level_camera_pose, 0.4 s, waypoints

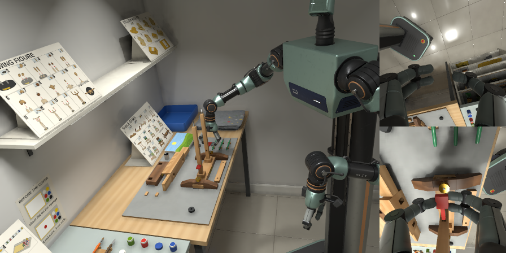R -14 889 1602, -13 98 -13, 94 9 -32, 18, tips 0 -19 130, 12 16 130, -12 16 130. L 303 813 830, -7 100 2, -63 -3 -78, 32, tips 0 25 130, 12 -24 131, -12 -24 131. Base. Camera 992, -6 42 90, 99 15 0
R497722650487598487594509468018t500500500i500500500m500500500 L576703458493600502437497422032t500500500i500500500m500500500 B500500500

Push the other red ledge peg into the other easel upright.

R496722649486598488594509468002t500509496i500494497m500494497 L576703457t500501500
